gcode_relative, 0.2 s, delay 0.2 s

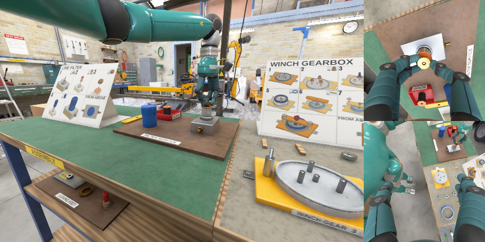R 367 -108 467, -10 62 -78, 99 17 1, 126, tips 0 -75 146, 12 74 147, -12 74 147. L 593 372 119, 0 0 -100, -100 -1 0, 17, tips 0 18 144, 12 -17 146, -12 -14 145. Base. Head 46 17. Camera 173 67 204, 66 69 -30, 72 -70 0

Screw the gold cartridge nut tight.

T2 G91 G1 X-0.2 Y-0.1 Z5.4 A0.0 B0.0 C0.0 S20.2
T2 M100 (thumb) 0.0 1.9 -0.1
T2 M100 (index) 0.0 -1.9 -0.2
T2 M100 (middle) 0.0 -1.8 -0.1
